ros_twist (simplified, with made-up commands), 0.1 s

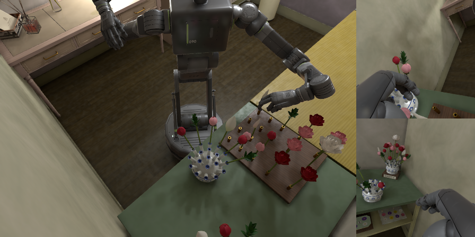R 94 -375 419, 26 44 -86, 96 -10 25, 96, tips 15 -12 123, 21 106 124, 4 106 125, -13 107 122, -28 104 102. L 441 262 266, -6 -23 -97, 9 97 -23, 60, tips 15 -9 124, 23 -84 125, 6 -84 125, -10 -40 65, -21 -39 59. Base. Camera 1012 -153 1092, -55 1 -83, 7 100 -3

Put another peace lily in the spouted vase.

right_twist: {linear: {x: 0.000, y: 0.000, z: 0.000}, angular: {x: 0.00, y: 0.00, z: 0.00}}
right_gripper: {position: 0.096}
right_thumb: {thumb_x: 0.000, thumb_y: 0.000, thumb_z: 0.000}
right_index: {index_x: 0.000, index_y: 0.000, index_z: 0.000}
right_middle: {middle_x: 0.000, middle_y: 0.000, middle_z: 0.000}
right_ring: {ring_x: 0.000, ring_y: 0.000, ring_z: 0.000}
right_little: {little_x: 0.000, little_y: 0.000, little_z: 0.000}
left_twist: {linear: {x: -0.081, y: 0.031, z: -0.003}, angular: {x: 0.14, y: -0.20, z: -0.62}}
left_gripper: {position: 0.060}
left_thumb: {thumb_x: 0.000, thumb_y: 0.000, thumb_z: 0.000}
left_index: {index_x: 0.000, index_y: 0.000, index_z: 0.000}
left_middle: {middle_x: 0.000, middle_y: 0.000, middle_z: 0.000}
left_ring: {ring_x: 0.000, ring_y: 0.000, ring_z: 0.000}
left_little: {little_x: 0.000, little_y: 0.000, little_z: 0.000}
cmd_vel: {linear: {x: 0.000, y: 0.000}, angular: {z: 0.00}}
